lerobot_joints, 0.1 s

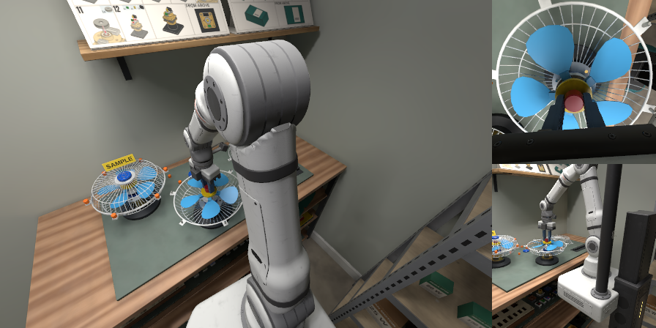R joints -3 12 122 0 46 -107, 471 20 173, 0 0 -100, -94 -34 0, 27. Torso joints 519. Base. Camera -2 111 707, 66 -35 -67, -47 -88 0
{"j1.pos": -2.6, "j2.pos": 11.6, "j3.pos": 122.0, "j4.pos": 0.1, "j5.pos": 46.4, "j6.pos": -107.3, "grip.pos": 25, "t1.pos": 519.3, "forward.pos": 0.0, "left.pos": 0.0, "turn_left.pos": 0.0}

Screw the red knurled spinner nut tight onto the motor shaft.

{"j1.pos": -2.5, "j2.pos": 11.5, "j3.pos": 122.1, "j4.pos": 0.1, "j5.pos": 46.3, "j6.pos": -76.9, "grip.pos": 0, "t1.pos": 519.3, "forward.pos": 0.2, "left.pos": 0.0, "turn_left.pos": 0.0}
